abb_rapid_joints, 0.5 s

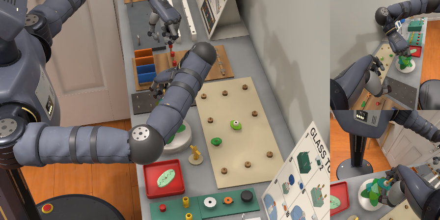R joints 92 14 -83 74 128 -97 -70, 455 0 969, -11 -14 -98, -75 66 -1, 15, tips 17 26 106, 17 66 108, 6 45 63, -10 43 56, -22 42 51. L joints 89 63 -65 111 110 -73 14, 460 179 1057, -22 -26 -94, -74 67 -1, 15, tips 17 -26 106, 17 -68 108, 6 -44 74, -10 -41 66, -21 -39 59. Torso joints 606. Camera 459 -1107 2012, -1 72 -69, 99 -7 -8
T_ROB_R: MoveAbsJ [91.6,14.3,-82.8,74.3,127.6,-97.4,-70.3], vmax, fine, tool0;
T_ROB_R: g_MoveTo 15.2;
T_ROB_R: Set_thumb [17.5,25.6,106.5];
T_ROB_R: Set_index [17.2,66.1,108.4];
T_ROB_R: Set_middle [6.4,45.3,62.8];
T_ROB_R: Set_ring [-10.0,43.4,55.8];
T_ROB_R: Set_little [-21.8,41.9,51.0];
T_ROB_L: MoveAbsJ [89.1,63.5,-65.0,111.0,110.4,-72.7,14.3], vmax, fine, tool0;
T_ROB_L: g_MoveTo 14.8;
T_ROB_L: Set_thumb [16.8,-25.9,106.4];
T_ROB_L: Set_index [17.4,-67.9,107.8];
T_ROB_L: Set_middle [5.9,-43.6,74.0];
T_ROB_L: Set_ring [-9.9,-40.6,65.7];
T_ROB_L: Set_little [-21.4,-39.0,59.3];
Set_torso [606.1];

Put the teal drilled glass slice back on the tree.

T_ROB_R: g_MoveTo 19.6;
T_ROB_R: Set_thumb [16.9,21.8,106.6];
T_ROB_R: Set_index [16.7,69.6,108.6];
T_ROB_R: Set_middle [6.4,44.6,62.4];
T_ROB_R: Set_ring [-10.2,43.7,55.5];
T_ROB_R: Set_little [-21.2,41.1,51.7];
T_ROB_L: g_MoveTo 15.3;
T_ROB_L: Set_thumb [16.7,-25.0,106.9];
T_ROB_L: Set_index [17.3,-67.9,107.9];
T_ROB_L: Set_middle [5.8,-43.9,74.1];
T_ROB_L: Set_ring [-9.9,-40.6,66.4];
T_ROB_L: Set_little [-21.4,-38.9,59.9];
